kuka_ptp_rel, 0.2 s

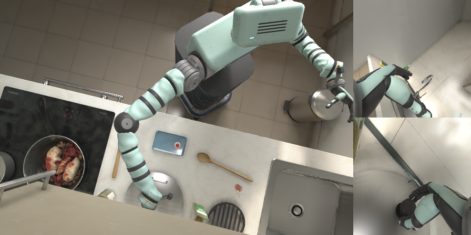R joints 31 101 -33 79 94 -61 61, 476 -656 58, -2 0 -100, 74 -67 -1, 48, tips 12 8 104, 18 69 106, 3 69 105. L joints 18 37 6 129 53 -37 106, 510 209 216, 43 -89 17, -89 -44 -7, 81, tips 13 10 103, 18 -89 104, 3 -89 105. Torso joints 219. Base. Camera 263 -399 1046, -8 5 -100, 51 86 0

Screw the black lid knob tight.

R: PTP_REL {A1 -5.20, A2 -1.10, A3 5.24, A4 -6.99, A5 20.83, A6 5.93, A7 -41.74}
R: GRIP(47.1)
